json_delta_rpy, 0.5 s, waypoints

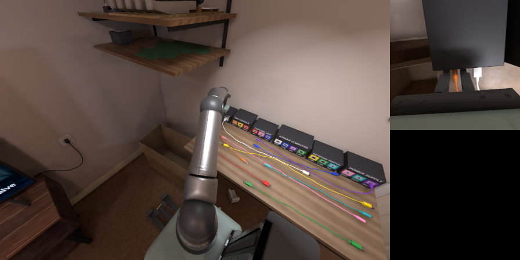R 320 -675 44, 0 -18 -98, -100 1 0, 20. Base. Camera -17 85 683, 44 -56 -70, -79 -61 0

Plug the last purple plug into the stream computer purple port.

{"arm": {"position": {"x": -3.4, "y": 14.7, "z": 20.1}, "rotation": {"roll": 0.3, "pitch": 0.1, "yaw": 0.0}, "grip": 0.20}, "base": {"forward": -0.5, "left": 0.0, "turn_left": 0.0}}
